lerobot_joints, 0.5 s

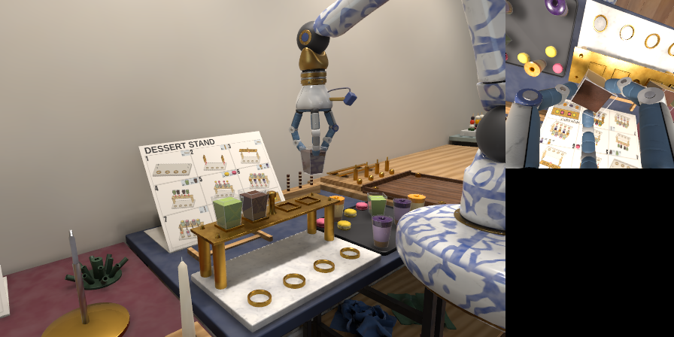R joints -61 11 -44 110 8 62 -62, 418 139 260, 0 -1 -100, 24 97 -1, 46, tips 0 -27 145, 29 14 146, -30 14 146. Torso joints 524. Base. Camera -152 753 399, 78 -58 -22, -61 -79 -4
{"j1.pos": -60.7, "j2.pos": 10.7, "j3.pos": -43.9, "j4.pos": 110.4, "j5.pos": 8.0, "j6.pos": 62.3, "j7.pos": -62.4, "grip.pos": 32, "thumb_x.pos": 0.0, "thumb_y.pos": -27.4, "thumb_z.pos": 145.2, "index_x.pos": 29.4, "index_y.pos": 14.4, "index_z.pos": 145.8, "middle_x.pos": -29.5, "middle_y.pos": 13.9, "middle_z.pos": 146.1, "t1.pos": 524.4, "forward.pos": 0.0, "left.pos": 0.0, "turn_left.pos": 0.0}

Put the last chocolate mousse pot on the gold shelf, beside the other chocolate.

{"j1.pos": -60.6, "j2.pos": 19.2, "j3.pos": -35.7, "j4.pos": 105.8, "j5.pos": 13.0, "j6.pos": 58.9, "j7.pos": -71.1, "grip.pos": 22, "thumb_x.pos": 0.0, "thumb_y.pos": -26.0, "thumb_z.pos": 144.2, "index_x.pos": 19.6, "index_y.pos": 12.2, "index_z.pos": 143.0, "middle_x.pos": -19.4, "middle_y.pos": 11.8, "middle_z.pos": 143.8, "t1.pos": 524.4, "forward.pos": 0.2, "left.pos": -0.1, "turn_left.pos": 0.0}
